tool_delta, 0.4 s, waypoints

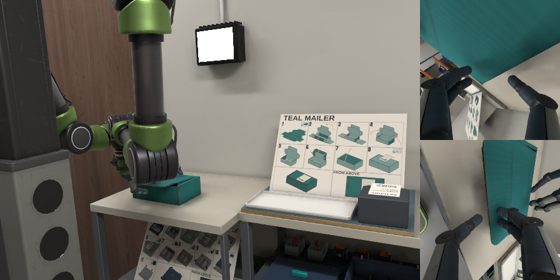R -234 335 1180, 33 76 56, 38 -65 65, 25, tips 0 -22 147, 12 20 147, -12 20 147. L -144 328 1340, 45 77 -46, 11 46 88, 63, tips 0 41 145, 12 -40 147, -12 -39 146. Base. Camera 418, -1 16 99, 100 6 0

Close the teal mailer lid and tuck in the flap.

R500500501500500500496t500503499i500498498m500499499 L507499511500500501501t500500500i500500500m500500500 B500500500
